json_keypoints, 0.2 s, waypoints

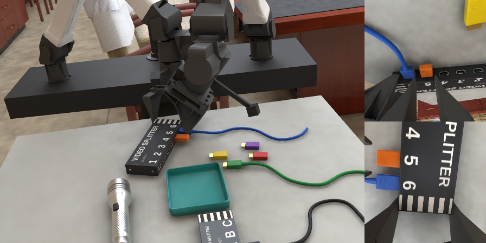R 335 27 19, 21 -7 -98, -28 -96 1, 70. L 408 81 44, -16 -58 -80, 96 -27 0, 27. Camera 1270 110 513, -88 -5 -47, 1 99 -11
{"right": {"points": [310.6, 35.1, 136.4, 348.1, 70.3, 19.0, 322.8, -16.0, 19.5]}, "left": {"points": [427.9, 150.9, 139.5, 430.8, 74.8, 43.8, 385.8, 87.6, 43.7]}}

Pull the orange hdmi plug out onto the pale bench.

{"right": {"points": [310.4, 35.4, 136.4, 346.7, 65.1, 19.0, 323.1, -10.9, 19.5]}, "left": {"points": [426.5, 150.3, 135.3, 429.7, 73.4, 40.4, 384.5, 86.2, 40.1]}}
